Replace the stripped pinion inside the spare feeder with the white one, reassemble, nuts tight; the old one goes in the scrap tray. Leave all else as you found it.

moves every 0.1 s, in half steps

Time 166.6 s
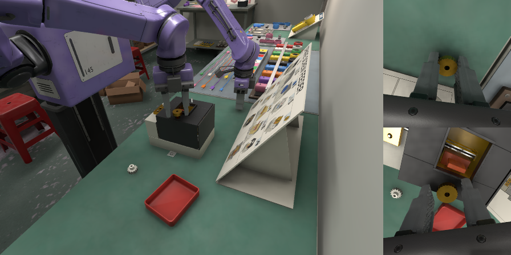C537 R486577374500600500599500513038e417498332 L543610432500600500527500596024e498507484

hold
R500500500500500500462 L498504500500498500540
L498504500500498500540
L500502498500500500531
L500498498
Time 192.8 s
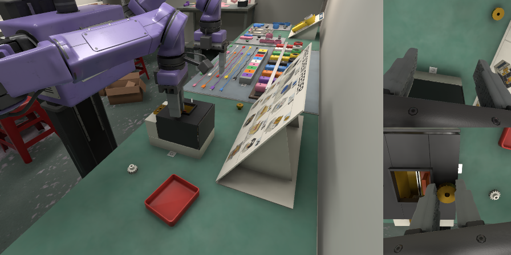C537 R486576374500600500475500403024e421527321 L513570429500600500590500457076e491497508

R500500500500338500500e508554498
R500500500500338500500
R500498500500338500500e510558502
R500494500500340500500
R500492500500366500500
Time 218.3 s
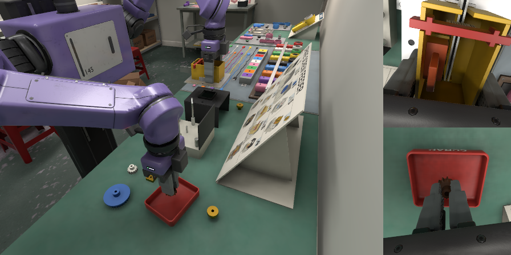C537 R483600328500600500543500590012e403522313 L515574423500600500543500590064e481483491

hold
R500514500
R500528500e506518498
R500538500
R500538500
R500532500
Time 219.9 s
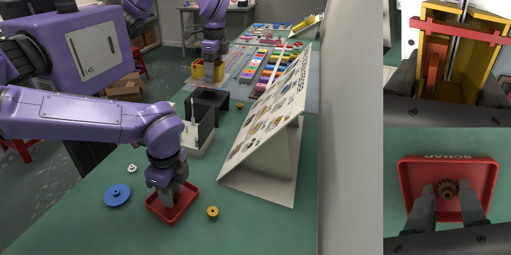C537 R483609328500600500543500590032e405526313 L515574423500600500543500590064e481483491

R498470500
R486452512
R465442531e464478493
R439446552e448478489
R418456566e436482488
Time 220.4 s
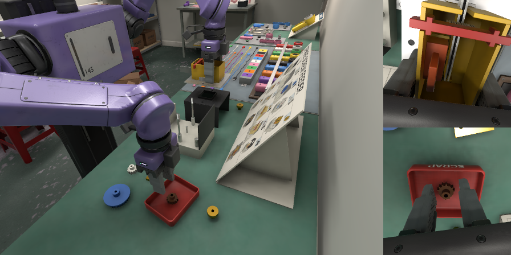C537 R478601332501600500543500590032e400522312 L515574423500600500543500590064e481483491

R406468577e432488488
R400482583e436494490
R402492583e442498492
R406504579e452504493
R422514566e466508495
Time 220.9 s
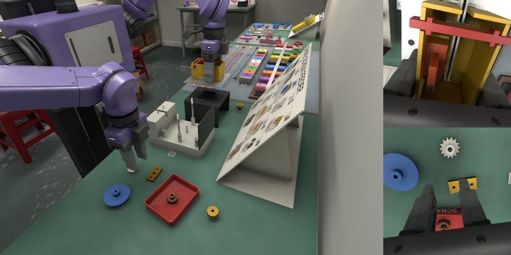C537 R460597347501600499543500590032e387521310 L515574423500600500543500590064e481483491

R441522550502500502500
R465524531
hold
R492508506
hold
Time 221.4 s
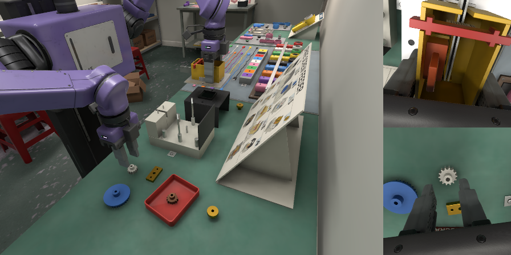C537 R452601354500600500543500590032e385522310 L515574423500600500543500590064e481483491

hold
hold
R498514502
R498528504
R498538504
R498538502
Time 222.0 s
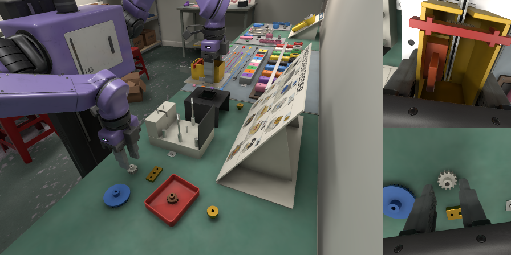C537 R452603354500600500543500590032e386523309 L515574423500600500543500590064e481483491

R498534502
R498528500
R500518500
R500510500
hold
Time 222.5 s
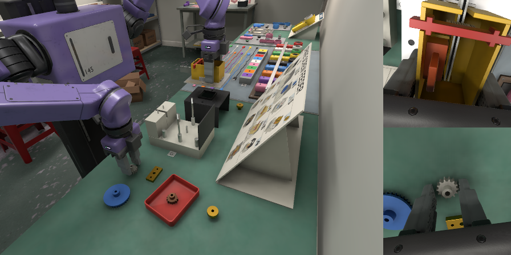C537 R452609354500600500543500590032e387524309 L515574423500600500543500590064e481483491

hold
hold
R498500502500500500468
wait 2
R500500500
R500496500
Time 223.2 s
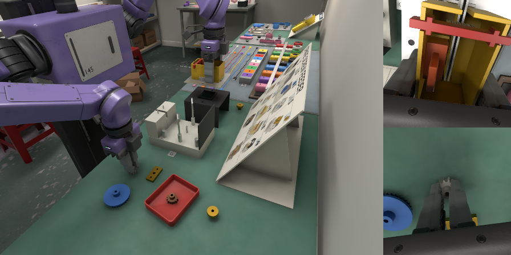C537 R452610355500600500543500590012e388524309 L515574423500600500543500590064e481483491

R502476500
R504450502e486488500
R512414506e490472506
R524388513e500458510
R545374523e529440521
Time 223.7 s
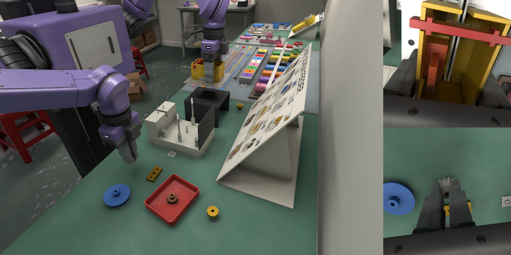C537 R453601355500600500543500590012e386521310 L515574423500600500543500590064e481483491

R563374534e553430531
R583384544e575426540
R597396551e589430550
R610410559e602438559
R618424563e608450567
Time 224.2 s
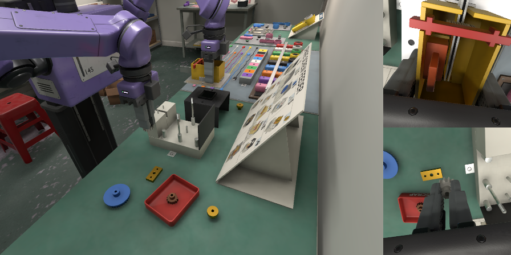C537 R470576363499600500544500590012e401507318 L515574423500600500543500590064e481483491

R626440567e612464575
R628456566e610478579
R618474561e602494577
R602490553e588504568
R577514540e569516550
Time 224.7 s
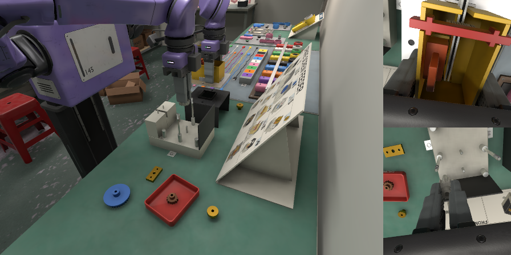C537 R492567375499600500543500590012e422502334 L515574423500600500543500590064e481483491

R557538528e553524535
R532568515e538534515
R516590506e528540501
R504604500e524546493
R500608498e520548491
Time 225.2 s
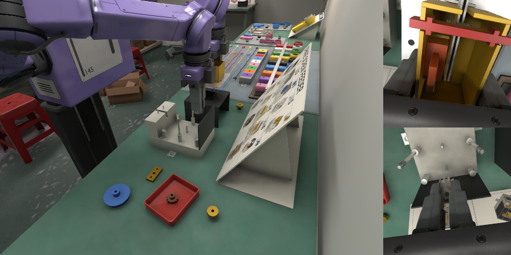C537 R501577380500600500543500590012e431508338 L515574423500600500543500590064e481483491

R498594498e518542493
R498572500e514534496
R498542500
hold
hold
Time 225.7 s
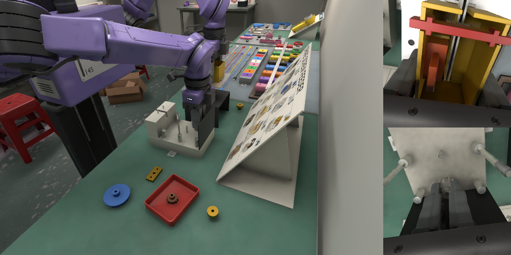C537 R501593380500600500543500590012e433514337 L515574423500600500543500590064e481483491

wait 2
R500500500
R500502502
R500510502
R498518500
R498524500
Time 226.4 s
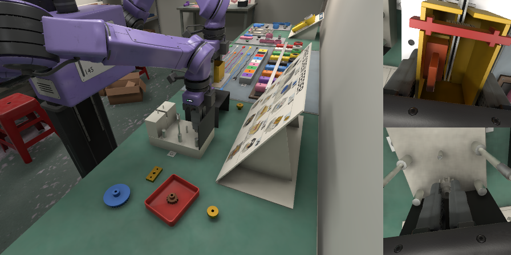C537 R501595380500600500543500590012e433515337 L515574423500600500543500590064e481483491

R498524500
R498522500
hold
hold
hold
R500524500
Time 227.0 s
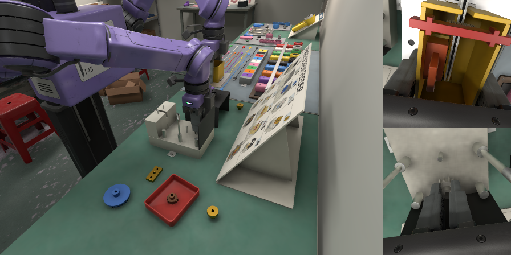C537 R501596380501600500544500590012e433515337 L515573423500600500543500590064e481483491

R500534500
R500542500
R498544500
R498536500
hold
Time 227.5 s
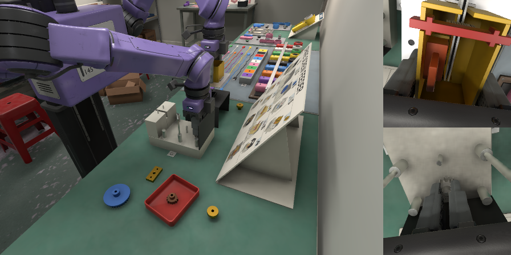C537 R501600380501600500544500590012e434517337 L515573423500600500543500590064e481483491

R498518500
R498510500
R498504500e500504498
R498500500e500504498
R498498500e500504498
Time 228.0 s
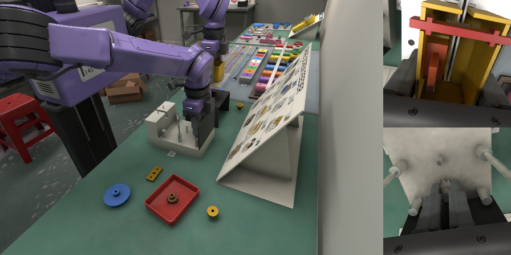C537 R501600380501600500544500590012e434517337 L515574423500600500543500590064e481484491

hold
hold
hold
hold
R500498500500500502522
hold
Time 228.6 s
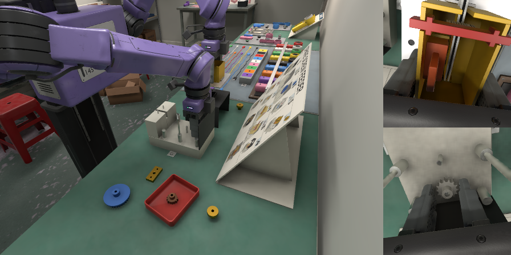C537 R501599380500600500543500590034e434517337 L515573423500600500543500590064e481483491

hold
hold
R498496500
R498478500
R498452500
R500418500e484464500
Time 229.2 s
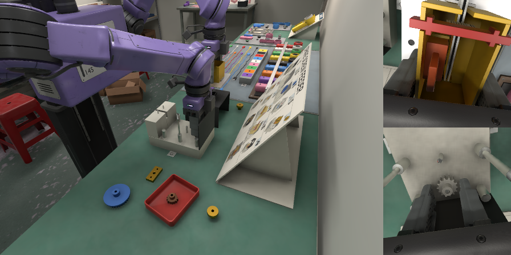C537 R501597380500600500543500590034e434516337 L515574423500600500543500590064e481483491

R500392502e480454503
R500380500500498500500e476450505
R494382496500494500500e474450503
R475400479500476500500e459464481
R451426457500456500500e443482456
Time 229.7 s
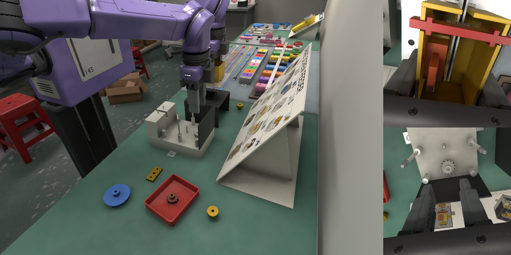C537 R500575379500600500540500592034e429506337 L515574423500600500543500590064e481483491

R424464434500438500500e424506428
R408498417500428500500e410526412
R397524409500424500500e399542409
R395540407500422502500e396554415
R395548409498422502500e392564423
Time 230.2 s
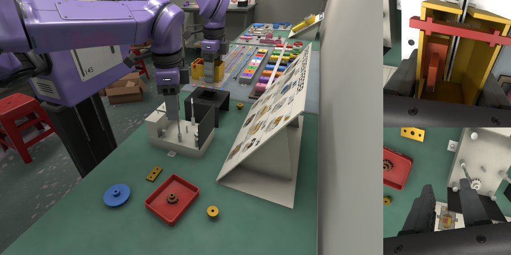C537 R483573364501600500494500600034e411511320 L515574423500600500543500590064e481483491

R397554411498420502500
R398560413498420502500
R400564413500420502500
R402566415500422502500
R404570417500422502500
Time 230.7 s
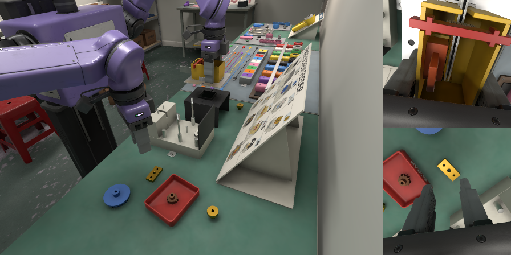C537 R463584346500600500443500582034e388524309 L515574423500600500543500590064e481483491

R408572421498424500500
R416574428498428500500
R434564444498442500500
R455552461498456502500
R473534479498474502500
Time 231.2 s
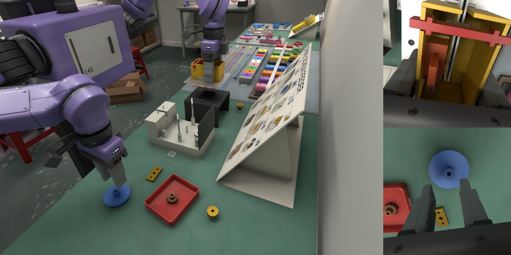C537 R448598332501600500413500548034e368535309 L515573423500600500543500590064e481483491

hold
R496506498500496500500
hold
hold
R500500500
R500508500
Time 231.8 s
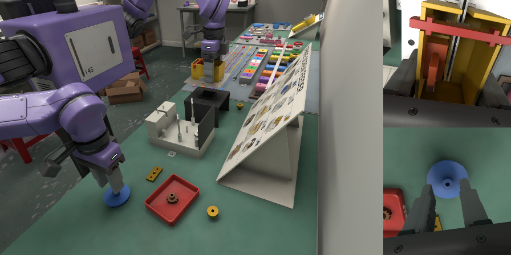C537 R447600331500600500410500543034e366536309 L515574423500600500543500590064e481483491

R500520500
R498532500
R498536500
R498536500
R498532500
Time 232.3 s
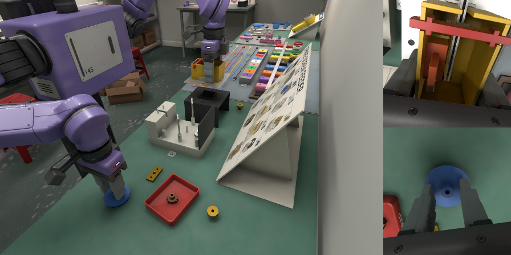C537 R447606331500600500410500543034e367536309 L515574423500600500543500590064e481483491

R500524500
hold
hold
hold
hold
R500500500500500500466
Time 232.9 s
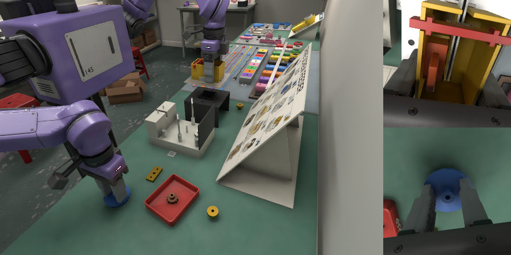C537 R447609331500600500410500543034e367537309 L515574423500600500543500590064e481483491

hold
hold
hold
R500496500
R500478502
R506456508
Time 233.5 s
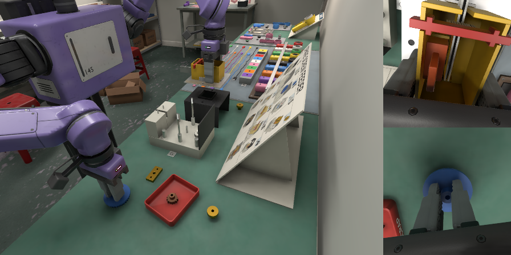C537 R447608331500600500410500543017e367537309 L515574423500600500543500590064e481483491

R519430525e522488497
R535412543
R552404563
R562404574
R568406582
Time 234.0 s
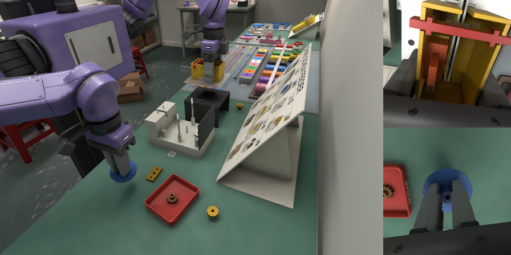C537 R453594338500600500410500543017e376531308 L515574423500600500543500590064e481483491

R572410586
R574414588e607440521
R575418592e605442529
R577424594e607444539
R579428596e605444549
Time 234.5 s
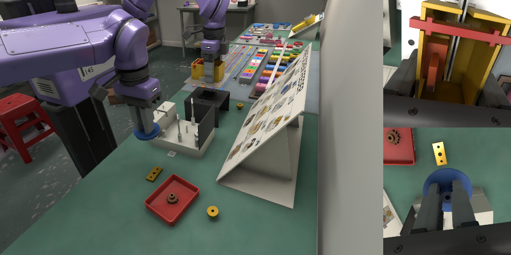C537 R469574357500600500410500544017e398519313 L515574423500600500543500590064e481483491

R583434600e606446559
R583442602e604454567
R583462602
R579484596
R562518574
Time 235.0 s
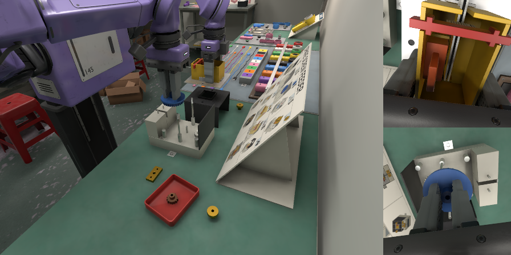C537 R485564377499600499410500543017e419510326 L515574423500600500543500590064e481483491

R543550549
R523578523e534542509
R508596508e522552493
R502602500e516558488
R500600500
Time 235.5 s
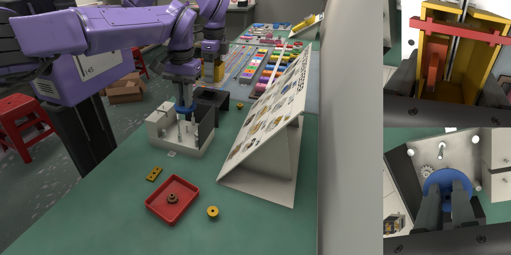C537 R491578383500600500410500543017e427516330 L515573423500600500543500590064e481483491

R498584500
R498564500
R498536500
hold
hold
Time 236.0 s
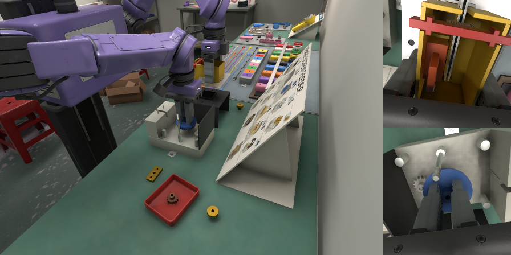C537 R491591383500600500410500543017e429522329 L515574423500600500543500590064e481483491

hold
R500500500
hold
R500504500
R500512500
R500514500
R500512500
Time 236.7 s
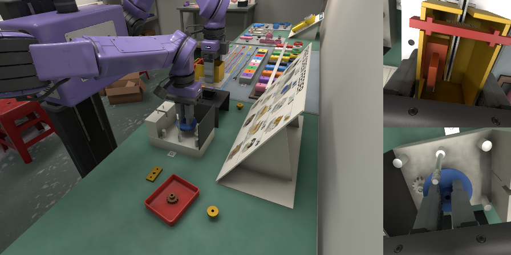C537 R491592383500600500410500543017e429523329 L515574423500600500543500590064e481483491

hold
hold
hold
hold
R498506500
R498514500
